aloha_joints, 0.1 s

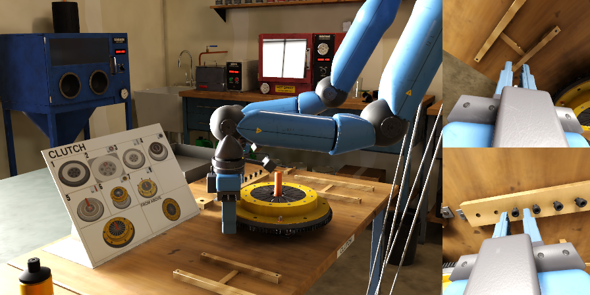R joints 19 19 62 0 -81 12, 514 -364 860, 0 0 -100, -52 -86 0, 26. L joints 2 16 82 0 -97 -2, 532 233 944, 0 0 -100, 0 -100 0, 17. Torso joints 839. Base. Camera 516 1194 1343, 3 -97 -23, -100 -3 -1
[0.039, 0.272, 1.425, 0.002, -1.698, -0.036, 0.18, 0.329, 0.328, 1.078, 0.002, -1.407, 0.213, 0.28, 0.839, 0.000, 0.000, 0.000]

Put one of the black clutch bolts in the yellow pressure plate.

[0.040, 0.272, 1.425, 0.003, -1.698, -0.036, 0.18, 0.329, 0.328, 1.077, 0.002, -1.406, 0.213, 0.00, 0.839, 0.000, 0.000, 0.001]
